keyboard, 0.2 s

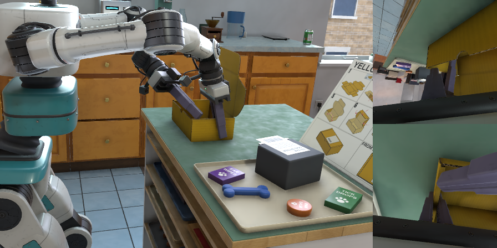R 132 409 1151, 25 97 7, -30 1 96, 9. L 53 350 1139, 68 54 -49, 48 18 86, 0. Base. Camera 433, 2 32 95, 100 -6 0

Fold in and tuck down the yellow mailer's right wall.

R> a2 r9 z19 L> a6 r14 w12 i1 q3 j2
